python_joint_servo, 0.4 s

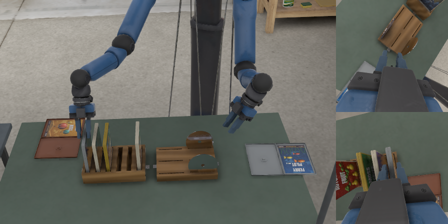R joints 6 49 51 13 -75 -29, 794 -237 203, 44 18 -88, 39 -92 1, 27. L joints 23 20 102 33 -109 -48, 567 293 206, 33 -43 -84, -66 -74 12, 28. Torso joints 703. Base. Camera 1827 528 1303, -73 -29 -63, -35 94 -2
right.servo_j([0.101, 0.860, 0.892, 0.234, -1.308, -0.513])
right.gripper.move(0.027)
left.servo_j([0.395, 0.349, 1.777, 0.581, -1.904, -0.832])
left.gripper.move(0.028)
torso.move(0.703)
base.move(0.000, 0.000, 0.000)

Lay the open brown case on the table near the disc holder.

right.servo_j([0.113, 0.834, 1.084, 0.232, -1.472, -0.486])
left.servo_j([0.395, 0.350, 1.775, 0.581, -1.903, -0.833])
